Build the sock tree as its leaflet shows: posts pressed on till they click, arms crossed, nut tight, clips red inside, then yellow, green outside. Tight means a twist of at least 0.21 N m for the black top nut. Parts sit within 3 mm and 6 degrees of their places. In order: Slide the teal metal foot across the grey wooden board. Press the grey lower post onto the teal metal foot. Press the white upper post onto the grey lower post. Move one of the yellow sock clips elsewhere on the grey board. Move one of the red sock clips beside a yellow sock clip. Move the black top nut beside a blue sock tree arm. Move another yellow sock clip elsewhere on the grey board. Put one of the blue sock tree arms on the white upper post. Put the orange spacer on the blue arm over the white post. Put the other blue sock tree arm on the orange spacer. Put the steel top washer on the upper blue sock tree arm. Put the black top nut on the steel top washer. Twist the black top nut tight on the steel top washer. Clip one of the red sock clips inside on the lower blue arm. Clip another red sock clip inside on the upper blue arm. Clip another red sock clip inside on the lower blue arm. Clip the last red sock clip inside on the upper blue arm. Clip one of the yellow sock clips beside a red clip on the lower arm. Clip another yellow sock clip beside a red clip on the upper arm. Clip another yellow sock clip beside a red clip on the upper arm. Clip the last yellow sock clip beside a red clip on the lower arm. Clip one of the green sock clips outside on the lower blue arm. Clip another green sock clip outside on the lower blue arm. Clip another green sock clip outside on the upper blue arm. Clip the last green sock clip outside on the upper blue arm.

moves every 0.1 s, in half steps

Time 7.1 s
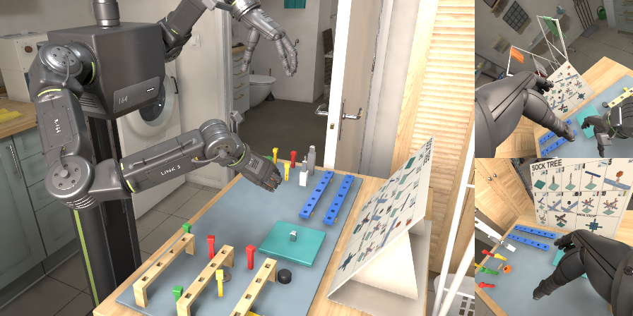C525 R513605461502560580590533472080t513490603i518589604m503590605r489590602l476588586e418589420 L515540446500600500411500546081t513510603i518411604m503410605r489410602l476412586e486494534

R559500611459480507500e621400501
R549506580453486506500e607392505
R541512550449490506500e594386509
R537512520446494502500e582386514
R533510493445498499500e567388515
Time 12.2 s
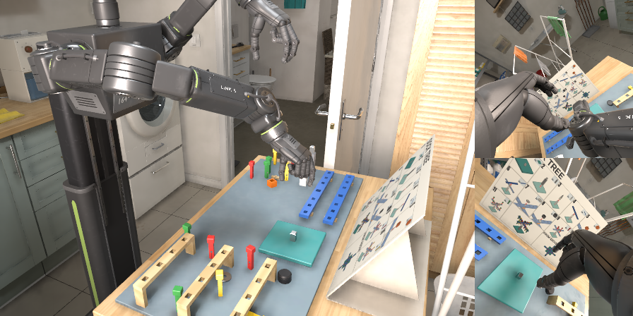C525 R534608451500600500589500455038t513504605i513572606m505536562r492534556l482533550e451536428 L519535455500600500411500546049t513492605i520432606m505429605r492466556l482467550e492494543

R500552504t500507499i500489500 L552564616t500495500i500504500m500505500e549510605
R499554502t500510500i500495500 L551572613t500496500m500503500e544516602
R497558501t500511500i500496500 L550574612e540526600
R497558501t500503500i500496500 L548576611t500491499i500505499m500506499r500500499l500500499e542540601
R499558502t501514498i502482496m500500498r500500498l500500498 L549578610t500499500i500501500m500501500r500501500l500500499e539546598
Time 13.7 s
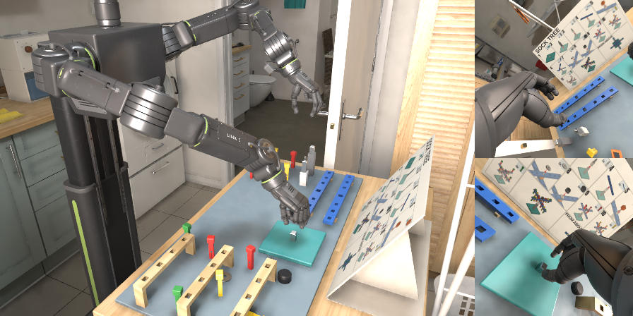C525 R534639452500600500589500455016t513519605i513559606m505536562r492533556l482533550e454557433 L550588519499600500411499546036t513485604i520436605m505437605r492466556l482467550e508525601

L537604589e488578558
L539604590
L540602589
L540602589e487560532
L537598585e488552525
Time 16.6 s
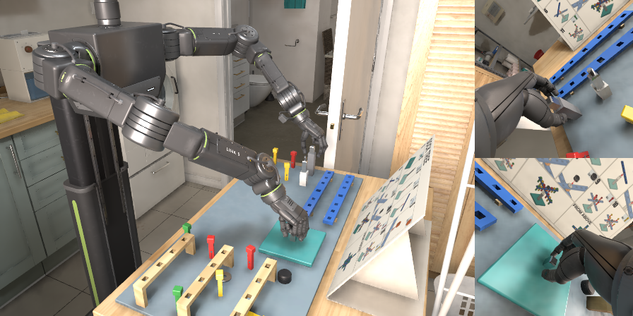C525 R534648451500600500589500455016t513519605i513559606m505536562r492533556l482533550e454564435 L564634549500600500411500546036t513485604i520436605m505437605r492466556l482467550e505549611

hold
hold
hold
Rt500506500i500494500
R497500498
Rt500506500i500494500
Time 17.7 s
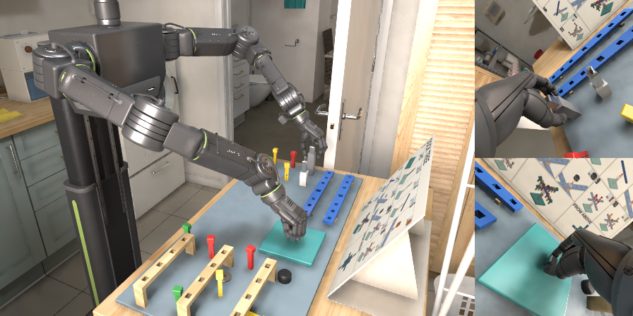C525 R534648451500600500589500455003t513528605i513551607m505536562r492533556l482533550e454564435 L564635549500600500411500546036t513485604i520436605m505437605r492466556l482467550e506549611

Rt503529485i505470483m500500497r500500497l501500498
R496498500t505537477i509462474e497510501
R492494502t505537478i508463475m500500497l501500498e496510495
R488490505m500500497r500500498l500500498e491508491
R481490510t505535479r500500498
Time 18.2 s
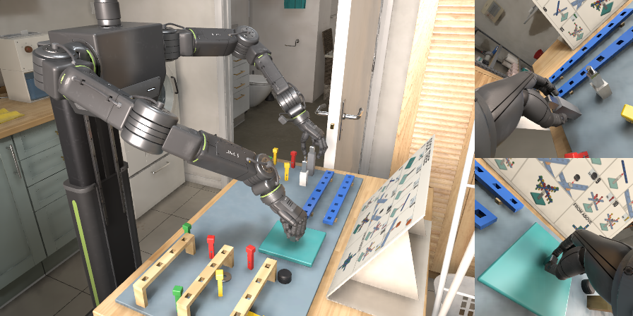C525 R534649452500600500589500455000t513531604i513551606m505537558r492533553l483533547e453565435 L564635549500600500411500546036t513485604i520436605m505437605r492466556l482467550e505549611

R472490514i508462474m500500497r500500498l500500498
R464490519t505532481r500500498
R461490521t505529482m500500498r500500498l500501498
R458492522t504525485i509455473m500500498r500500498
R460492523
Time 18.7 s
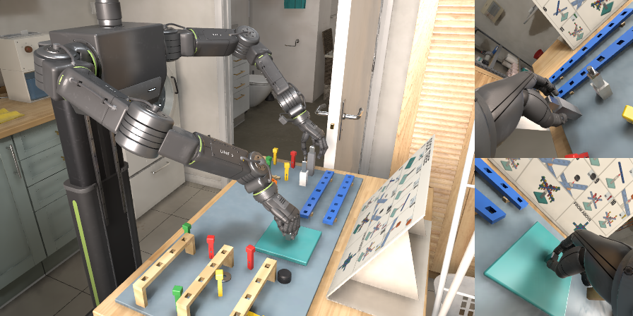C525 R529648454500600500589500455000t513537602i513558607m505537555r492533550l482534544e450565431 L564635549500600500411499546036t513485604i520436605m505437605r492466556l482467550e505549612

R463496521t504523486i510453470m500501498r500501498l500501499
R469498519
R476498514
Ri510454471r500501499l500501499
hold
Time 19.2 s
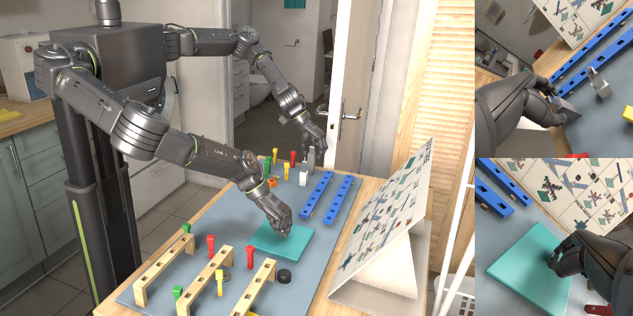C525 R525648457500600500589500455000t513538601i512558606m505538553r492534548l482535543e449566430 L564635549500600500411499546036t513485604i520436605m505437605r492466556l482467550e505549612

Rt503521487i510453471
hold
Rr499501500
Rt502511495i505472491r500501500
Rt501500500i500500501r500499500
R491494504t500499500i500501500r500499500
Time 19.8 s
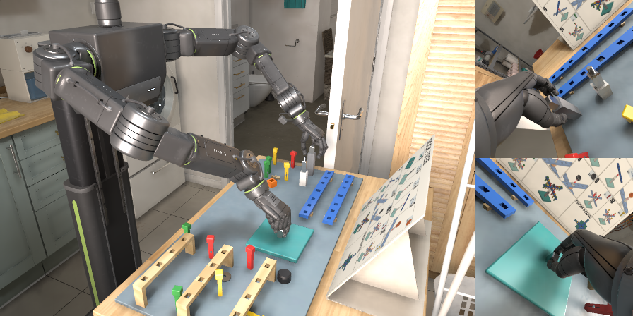C525 R524648457500600500589500455000t513538602i511561607m505538553r492535547l482536543e449566430 L564635549500600500411500546036t513485604i520436605m505437605r492466556l482467550e505549612

R492492502t500498500i500501499
R494480499t500497500i501499499
R495460497t500497500i501499499e500472488
R477444487500498500500t500490502m500499504r500500502l500498502e485458469
R449438469500494500500t500489502i501497499m500499506r500499505l500499502e462450445
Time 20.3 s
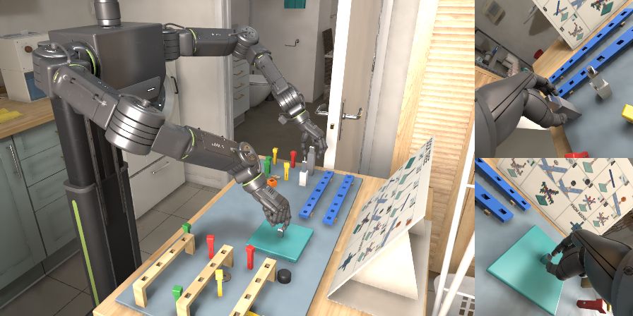C525 R523643457500600500589500455004t513533602i512564606m505537554r492534548l482535543e448562427 L564635549500600500411500546036t513485604i520436605m505437605r492466556l482467550e505549611

R422442452500490500500t500490502i501496499m500499506r500500504l500499503e436450425
R405446440500488500500t500493501i501496499m500500505r500500503e416450416
R398450436502486501500t500496501i500496500m500500504r500500502l501498503e403450419
R396450435502486501500m500500502l501498503
R395450434501486503500m500500501r500500502
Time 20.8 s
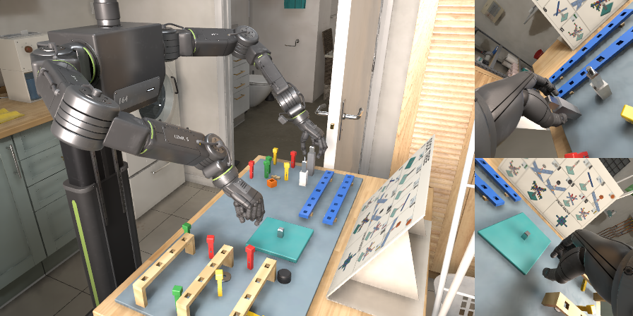C525 R503631444501600500593499464012t513522604i513558605m505536561r492534553l482532548e432552411 L563635549500600500411500546036t513485604i520436605m505437605r492466556l482467550e506549611

R395450434499486502500m500500501r500500502
R395450434499486502500l500500501
R395452434501486503500r500500501e368460458
R395452437502486501500r500500501e359474469
R399452439502486501500l500501501e353486480
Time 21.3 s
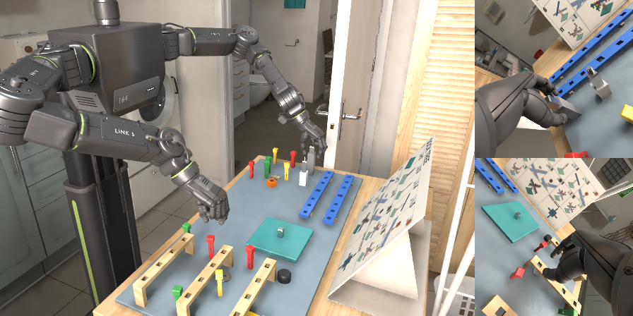C525 R485622432500600500596500472012t513522604i513558605m505536562r492534555l482532549e405544401 L563635549500600500411500546036t513485604i520436605m505437605r492466556l482467550e506549611

R409458445500488500500e365494491
R425464454500490500500
R447476468500492500500
R470486483
hold
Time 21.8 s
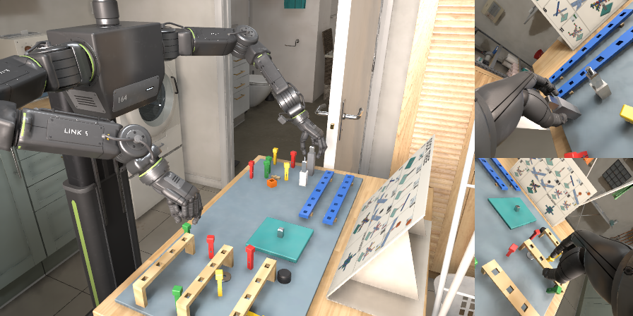C525 R471615424501600500598499479012t513522604i513558605m505536562r492534555l482533550e383544401 L563635549500600500411500546036t513485604i520436605m505437605r492466556l482467550e506549611

hold
hold
hold
Lt500497500i500503500m500503500
L497500501t500495500i500505500m500505500
Lt500495500i500505500m500505500
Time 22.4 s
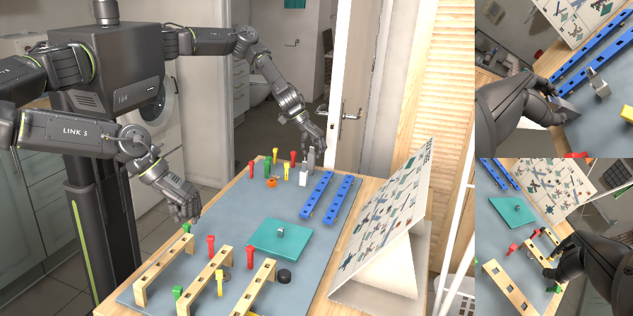C525 R470615423500600500598500479012t513522604i513558605m505536562r492534555l482533550e382544401 L563635549500600500411500546031t513483604i520439605m505439605r492466556l482467550e506549611

Lt500495500i500505500m500505500
Lt500496500i500505500m500505500
Lt500496500i500505500m500505500
Lt500496500i500505500m500505500
L497496501t500501500i500506500m500500499
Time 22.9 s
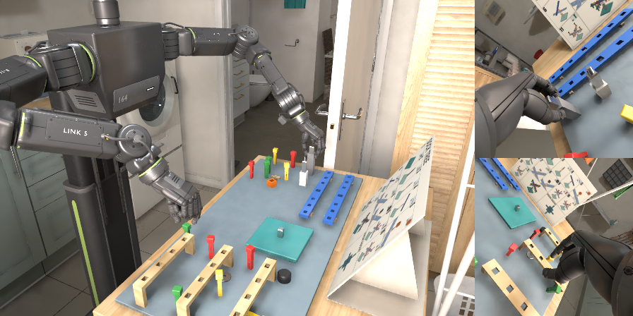C525 R470615423500600500598500479012t513522604i513558605m505536562r492534555l482533550e382544401 L563635549500600500411500546020t513478605i520446606m505446606r492466556l482467550e506549611

L497478501t500496499i500502499m500502499l500500499
L495454502t501488497i499504498m500505498r500500498l500500498
L478430511t502480494i499506497m499508497l501500498
L458418518t502481494i499508498m499508497r500500497l501500498
L436420499i499509497m499509496l501499498
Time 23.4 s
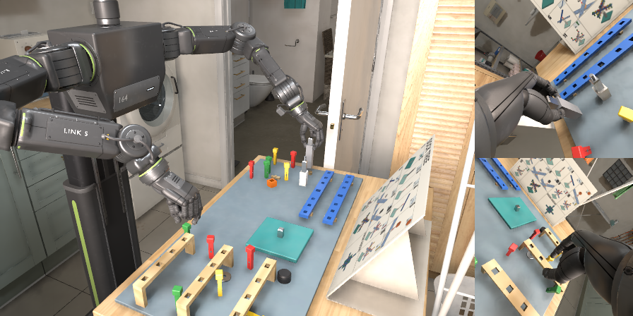C525 R471615423500600500598500479012t513522604i513558605m505536562r492534555l482533550e382544401 L562628550500600500411500546017t513476604i520446605m505446605r492466554l482467549e502546616

Re503502499 L425430470498500499500r500500498e481480526
L429452431r500500498l500500498e509486489
L439474400r500500498l500500498e536488452
R499500497 L451494379e555494423
L458502371m500509497r500500498l500500498e561498403
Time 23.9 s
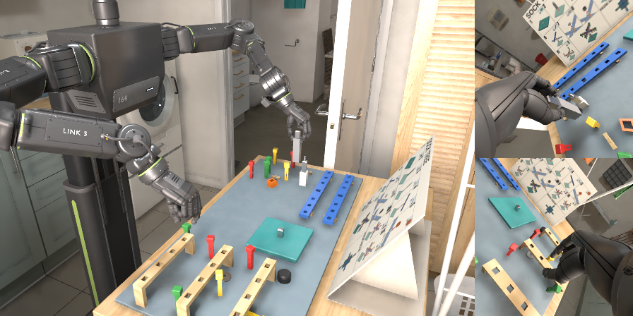C525 R470615423500600500598500479012t513522604i513558605m505536562r492534555l482533550e382544401 L548617537501600500411501546017t513476604i520447605m505447605r492466551l482466545e504543614

L458506369500502500500e559504391
Re504492500 L460506370500502500500e554510386
L460508370t501482494r500499498l500499499e547510379
L463508369e537512376
L463510369e529512374
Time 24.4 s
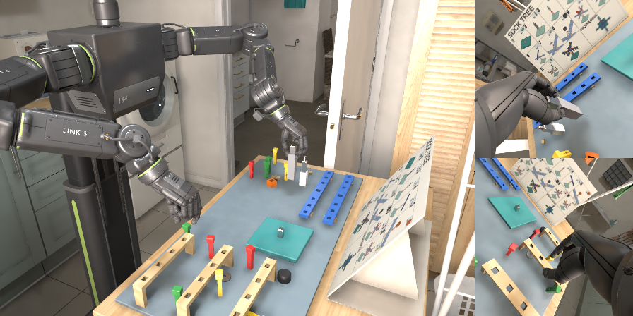C525 R470615423500600500598500479012t513522604i513558605m505536562r492534555l482533550e382544401 L541619510500600501411500546017t513476604i520447605m505447605r492465548l482466544e515544590

L463508369e519518371
L463508369m500509496r499499499l500499499e510520371
L462508371498502499500e501522370
L460508370e492518370
L462508371
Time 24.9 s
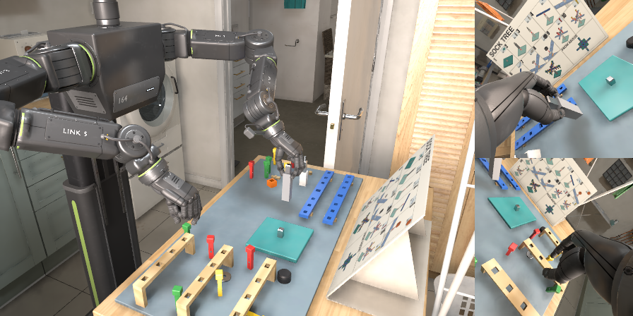C525 R470615423500600500598500479012t513522604i513558605m505536562r492534555l482533550e382543401 L533621482500600501412500547017t513476604i520447605m506447605r491464547l482465543e517548564

L464506372
L467506379
L472506398
L478504421e469514421
L485502453
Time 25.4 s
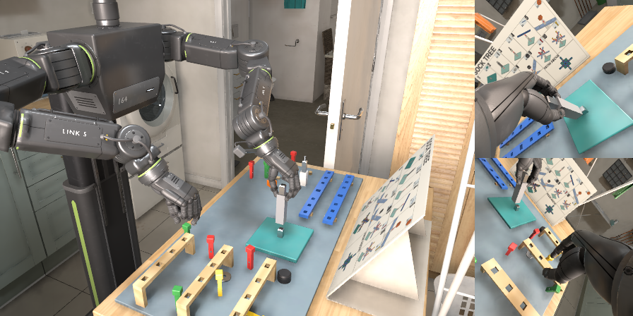C525 R470615423500600500598500479012t513522604i513558605m505536562r492534555l482533550e382544401 L527623458500600501412500547017t513476604i520447605m506447605r491464547l482465542e511552541

hold
hold
hold
hold
hold
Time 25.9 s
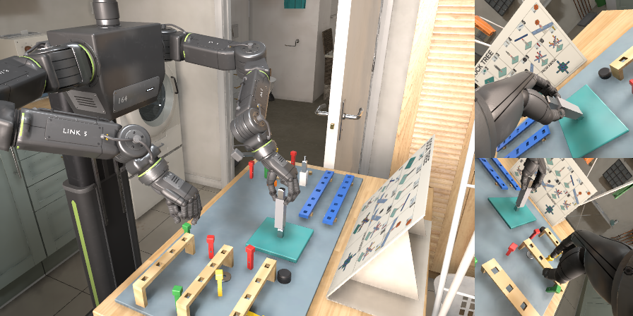C525 R470615423500600500598500479012t513522604i513558605m505536562r492534555l482533550e382543401 L526623455501600500412501547017t513476604i520447605m506447605r491464547l482465542e510552538

hold
hold
L501498507
hold
L501498507
hold
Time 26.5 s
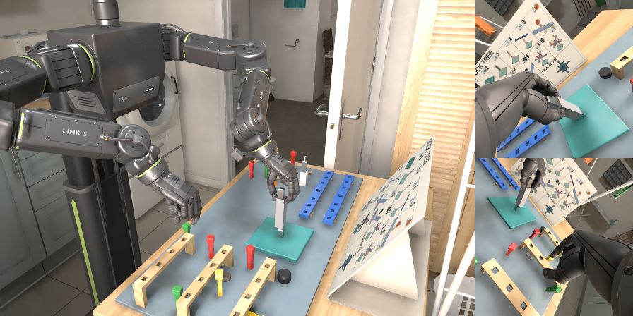C525 R470615423500600500598500479012t513522604i513558605m505536562r492534555l482533550e382543401 L526623456501600500412501547017t513476604i520447605m506447605r491464547l482465542e510552539

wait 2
L501500503504500497500
L501502503508500498500
L501510503
L499520502
L499528502501500498500
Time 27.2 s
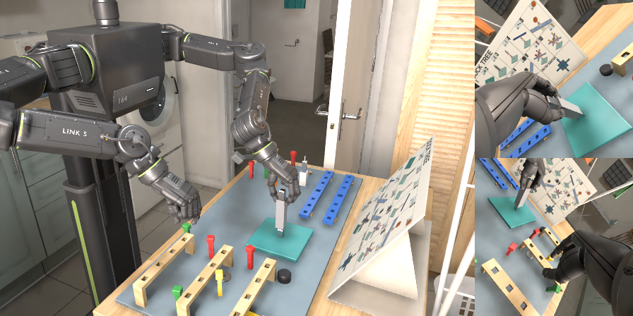C525 R470615423500600500598500479012t513522604i513558605m505536562r492534555l482533550e382543401 L527624456502600504412500547017t513476604i520447605m506447605r491464547l482465542e509553537

L499532502
L501534503
L498534503
L498524503
L498512503
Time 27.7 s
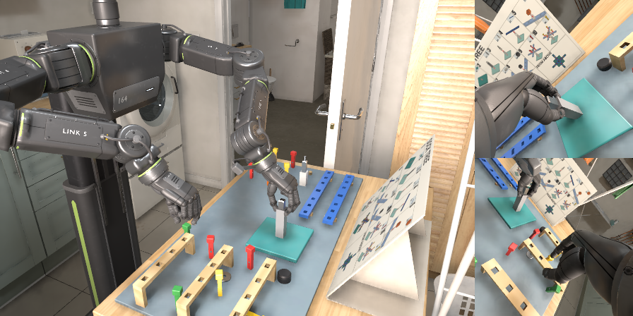C525 R470615423500600500598500479012t513522604i513558605m505536562r492534555l482533550e382543401 L527631456502600504412500547017t513476604i520447605m506447605r491464547l482465542e508558536

hold
hold
Lt503473489i498512496m499514493l500500501
Lt504465483i497517494m499518490
L499504502t504465482
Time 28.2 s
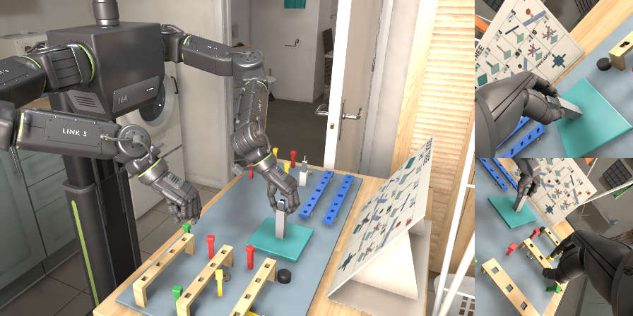C525 R470615423500600500598500479012t513522604i513558605m505536562r492534555l482533550e382543401 L527631456502600504412500547016t513476604i519447605m507447605r491464547l481465543e508558536

Lt504465482i498518493m498519490
Ll501500500
hold
L500504504
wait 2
L498502503500502500500
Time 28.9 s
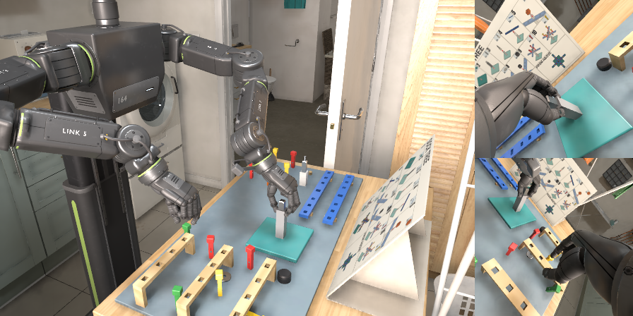C525 R470615423500600500598500479012t513522604i513558605m505536562r492534555l482533550e382543401 L527631456502600503412500547016t513475604i519447605m505447605r491464547l482465543e508558536

L498502503500504500500
L498506503
L500512504
L500516504
L500520504
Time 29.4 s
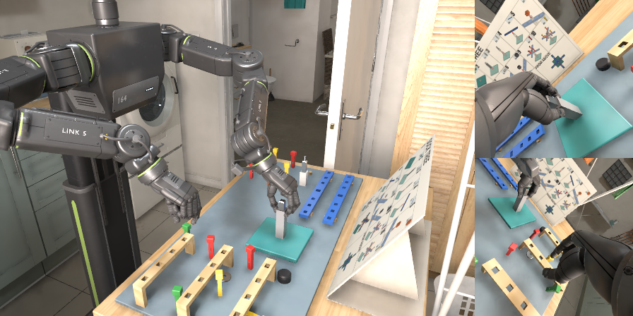C525 R470615423501600500598499479012t513522604i513558605m505536562r492534555l482533550e382543401 L527632456503600503413501549015t513475604i519447605m505447605r491464547l482465543e508558536

hold
hold
L500510504m500517492
L500504504
L500498504
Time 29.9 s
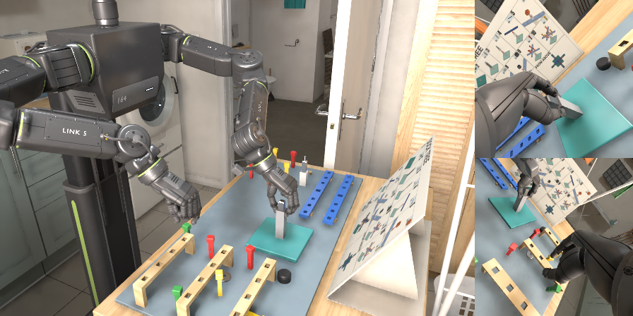C525 R470615423500600500598500479012t513522604i513558605m505536562r492534555l482533550e382543401 L527632456502600503413501548016t514476604i520448605m509448604r491464547l482465543e508558536

L497492501e501488498
L497492501
hold
hold
hold
R500502500500492500500t500494500i500505500 L497492501t501480493i498509497m497509496
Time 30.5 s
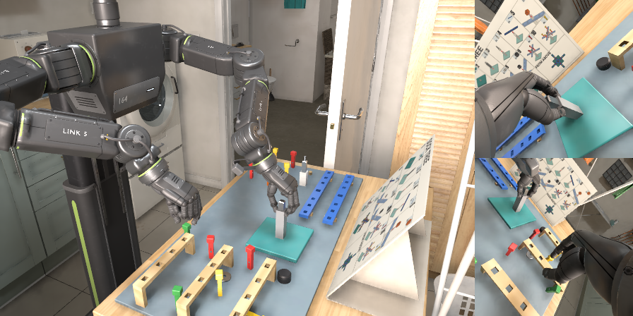C525 R470615423500600500598500479012t513522604i513558605m505536562r492534555l482533550e382544401 L527632456502600504412500548016t514476604i520447605m509448605r491464547l482465543e508557536

R505506496499482502500e504504497 Lt500501500i500501500m500501500
R509512491499468502500 L499488502i500499500m501499500
R515516490500460500500 L498484503t500501500i500499500m501499500
R518516489500454500500e520500497 L498466503t500501499i500498499m501498499
R518516487500454500500e524502498 L500450509t500502499i500497499m501498499
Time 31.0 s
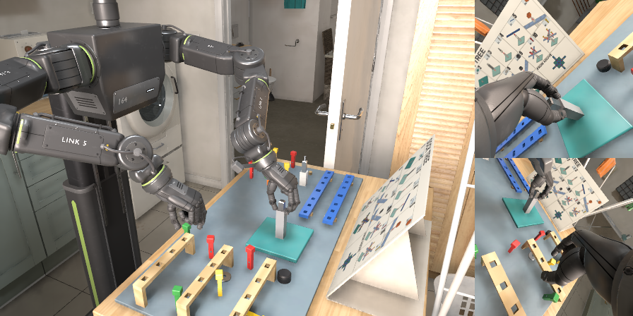C525 R472618421499600500600501500021t513516604i513563605m505536562r492534555l482533550e383544400 L527629456502600503413501549021t514479604i520445605m509445605r491464547l482465543e509556537

R518516487500452500500e526502494 L508444530t500507500i500491500m500492500r500500502l500502502
R519516486501452498500 L519448556t499507501m498492501r500501503l500501503
R519516486499452497500 L531468588499500502500t499504501r500502506l500502504
R519516486499452497500 L539486611m497498500e534478604
R518516487498452499500 L545500628499498502500t499500500r500500503l500500501e530486615
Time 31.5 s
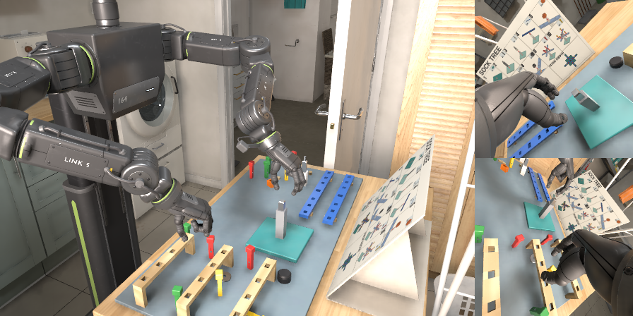C525 R476621417499600500594501534021t513516604i513563605m505536562r492534555l482533550e389544400 L531621467502600503413501549036t513485605i520437605m507437605r491466552l482467547e514549549

R520516488498452499500 L547504634499498502500m498499500r500500502l501500501e522488620
R518518487500450500500 L546508635l501500501e514490618
R518516487501450498500 L547506634499498502500r500500502e506488620
R518516487501450498500 L547508634499498502500l500500501
R518516487501452498500 L547506634499498502500l500500501
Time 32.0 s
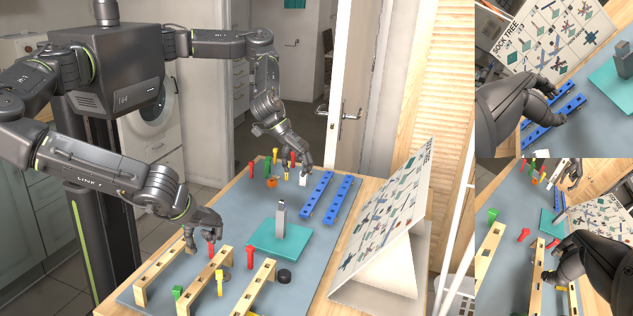C525 R480625415499600500579501561021t513516604i513563605m505536562r492534555l482533550e398549400 L540621491502600502412501548036t513485605i520436605m505436605r491466555l482467548e517547574

R518516487498452499500 L546508635499498502500l500500501
R518518487498452499500 L547506634499498502500e476492613
R518518487498450499500e565522515 L545506633499498502500l500500501e469492604
R518518487500452500500e572522519 L543506625499498502500e471492594
R518516487500452500500 L535506606499498502500e471496573
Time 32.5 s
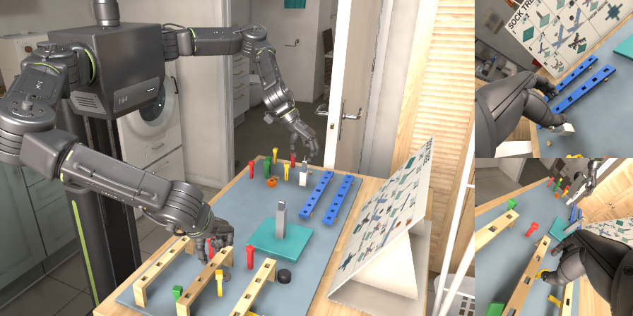C525 R485629411500600500550500587021t513516604i513563605m505536562r492534555l482533550e409555403 L551623521501600500411500547036t513485605i520436605m505436605r491466555l482467550e512546598

R518516489500454500500 L528504585e475494557
R515514490500460500500 L516502553
R511512492500470500500
R506506494498482499500
hold
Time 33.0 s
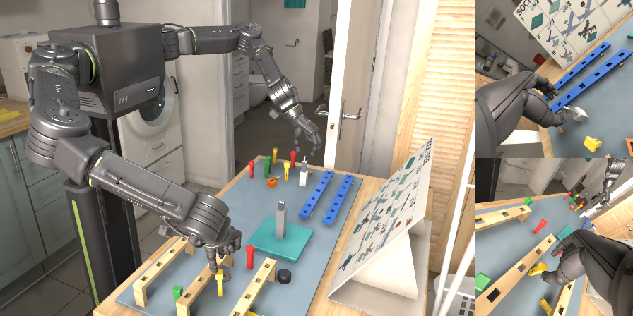C525 R488632409500600500526500597021t513516604i513563605m505536562r492534556l482533550e420559407 L555624532500600500411500546036t513485605i520436605m505436605r491466555l482467550e509545606

L497498501
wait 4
L498500499
hold
hold
L497498501
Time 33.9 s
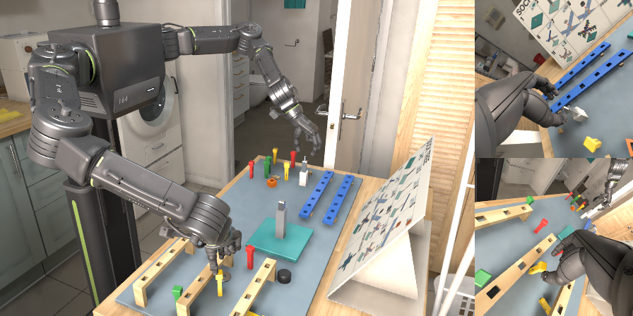C525 R488632409500600500525500597021t513516604i513563605m505536562r492534556l482533550e421559407 L554624532500600500411500546036t513485605i520436605m505436605r491466555l482467550e509545605

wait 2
R497514501 L497516501
R498528499 L496536503
R498536499 L496552503
R500534500 L496560503
R497524501 L497562501
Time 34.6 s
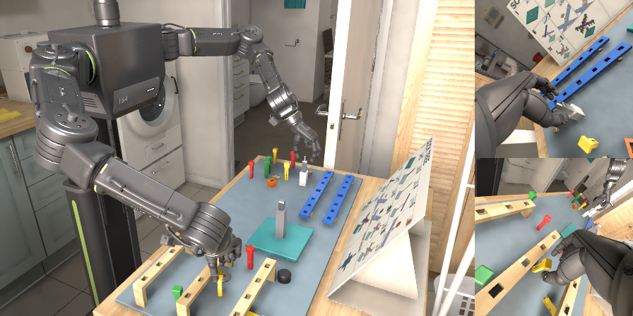C525 R488637408500600500525500597021t513516604i513563605m505536562r492534556l482533550e422562408 L554631532500600500411500546036t513485605i520436605m505436605r491466555l482467550e510549604

L497562501
L497556501
L497546501
L497530501
hold
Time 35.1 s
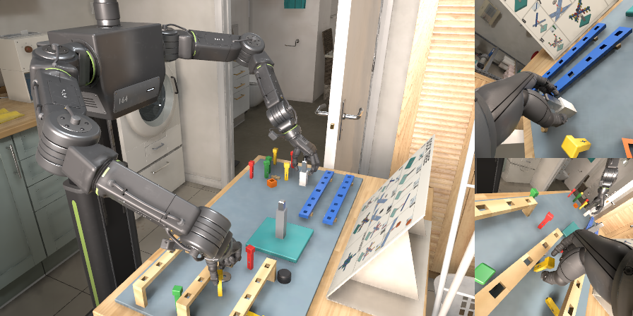C525 R488639408500600500525500597021t513516604i513563605m505536562r492534556l482533550e423563409 L554642532500600500411500546036t513485605i520436605m505436605r491466555l482467550e510555601

hold
hold
hold
L497500501t500494500i500505500m500505500
Le505494491
L499502502i500505500m500505500
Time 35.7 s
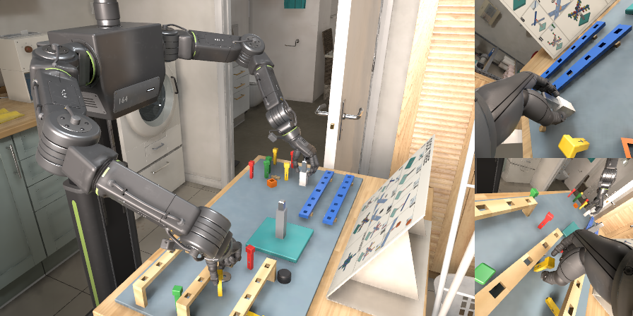C525 R488639408500600500525500597021t513516604i513563605m505536562r492534556l482533550e423563409 L554643532500600500411500546027t513480605i520441605m505440605r491466555l482467550e510555600

Lt500495500i500505500m500505500
Lt500495500i500505500m500505500
L497498501t500495500i500505500m500505500
Lt500498500m500506500
L497494501t500496499m500502499
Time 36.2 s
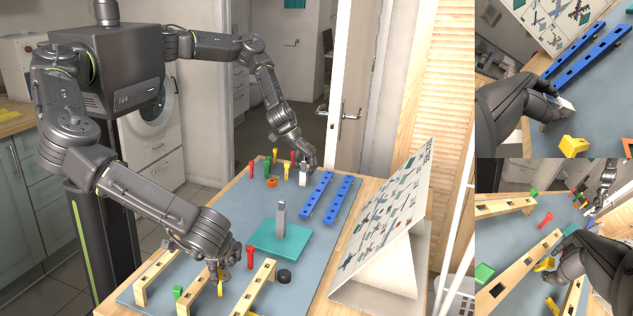C525 R488639408500600500525500597021t513516604i513563605m505536562r492534556l482533550e423563409 L554643532500600500411500546019t513478605i520446606m505446606r491466555l482467550e511555600

L497478501t501488496i499505498m500504497r500500498l501500498
L496458495t502481493i498508497m499507496
L488442473t502481493r500500497
L477438446t501482494i499509497m499509497l501500498
L466440417t501483495i499510497m500509497r500500498
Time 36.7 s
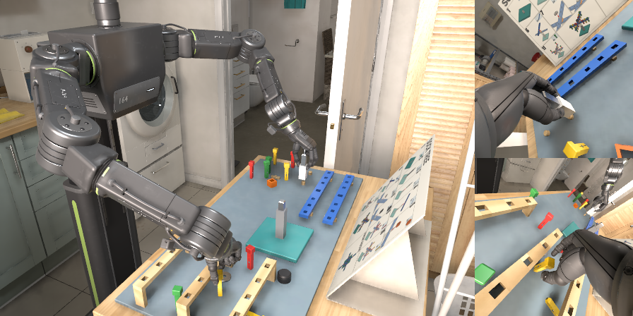C525 R488639409500600500525500597021t513516604i513563605m505536562r492534555l482533550e423563409 L552634527500600500411500546017t513475604i520445605m505446605r491466552l482467547e511551600

L461444398r500500498l500500498e524482436
L456448386r500500498l500500498e527480419
L455448383
L454448385r500500498l500499498
L453448387
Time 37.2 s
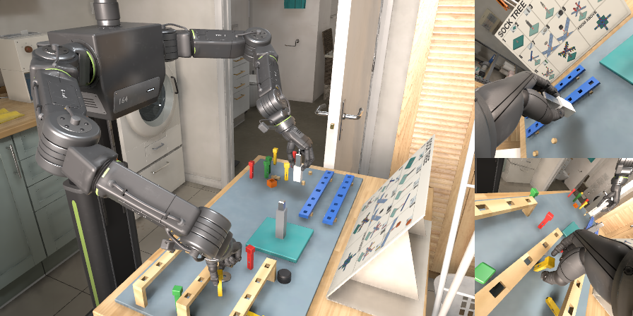C525 R488639408500600500525500597021t513516604i513563605m505536562r492534556l482533550e423563409 L545625506500600500411500546017t513476604i520446605m505446605r492466550l482467545e516548585

L454448385498502499500e512484401
L454448385r500499498l500499499e507478396
L454448385
L456448386
L456448386
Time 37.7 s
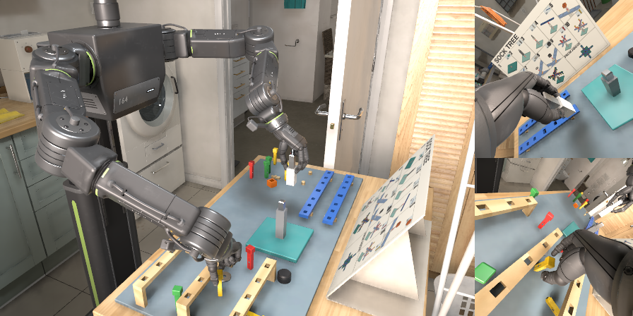C525 R488639408500600500525500597021t513516604i513563605m505536562r492534555l482533550e423563409 L535613479500600500412500547017t513476604i520446605m505446605r492465548l482465543e517544565

L454452385
L453456387e475486392
L457466393498502499500
L467490420
L477512451
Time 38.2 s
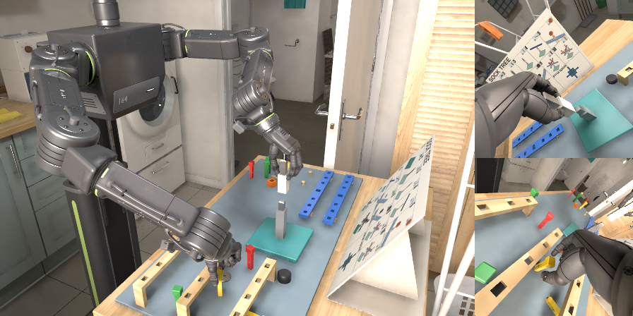C525 R488639408500600500525500597021t513516604i513563605m505536562r492534555l482533550e423563409 L527607458500600500412500547017t513476604i520446605m505446605r492465548l482465543e513542544

L489520478
hold
hold
hold
hold
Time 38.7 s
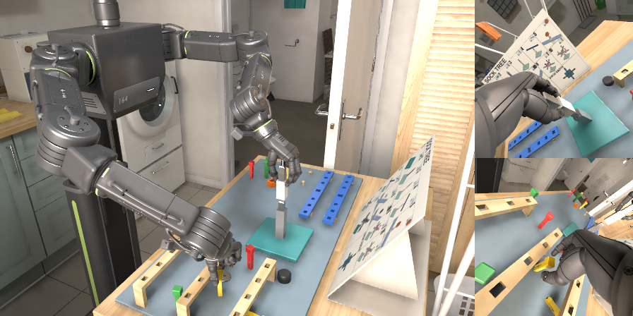C525 R488639408500600500525500597021t513516604i513563605m505536562r492534556l482533550e423563409 L526610456501600500412501547017t513476604i520446605m505446605r492465548l482465543e511545541

hold
hold
L500498504
L501496507
hold
hold
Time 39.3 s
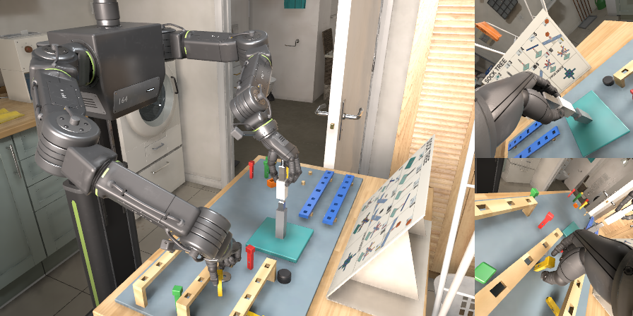C525 R488639408500600500525500597021t513516604i513563605m505536562r492534555l482533550e423563409 L526609456501600500412501547017t513476604i520446605m505446605r492465548l482465543e512544541

L498498503
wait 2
L500508504499500502500
L502518505498498503500
L502524505
L500524504
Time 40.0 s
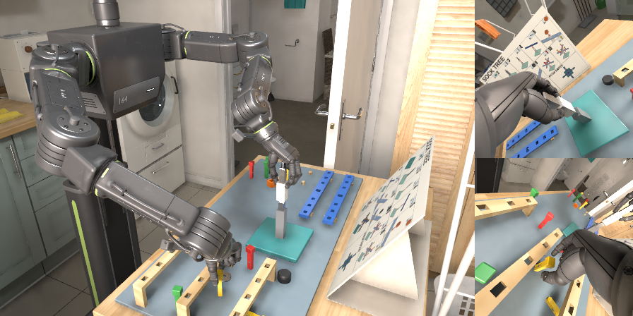C525 R488639408500600500525500597021t513516604i513563605m505536562r492534556l482533550e423563409 L527612456499600499412500547017t513476604i520446605m505446605r492465548l482465543e512546541

L498524503
L499524502
L499526502
L498526503
L498520503
